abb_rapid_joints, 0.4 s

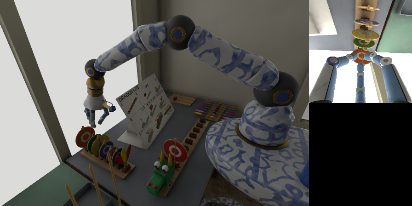R joints -20 54 0 63 0 49 -45, 676 228 189, 22 8 -97, 40 90 16, 21, tips 0 -19 147, 16 9 147, -16 10 147. Torso joints 574. Base. Camera 114 580 592, 50 -73 -46, -84 -54 -4
MoveAbsJ [-20.2,54.5,0.2,62.9,-0.4,49.3,-44.9], vmax, fine, tool0;
g_MoveTo 21.3;
Set_thumb [0.0,-18.9,146.6];
Set_index [15.8,9.2,146.6];
Set_middle [-16.3,9.5,146.8];
Set_torso [574.1];
Set_base [0.0,0.0,0.0];

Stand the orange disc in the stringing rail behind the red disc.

MoveAbsJ [-20.2,67.6,-0.3,40.1,0.6,53.8,-40.7], vmax, fine, tool0;
g_MoveTo 21.6;
Set_index [16.5,9.0,146.5];
Set_middle [-16.4,9.4,147.0];
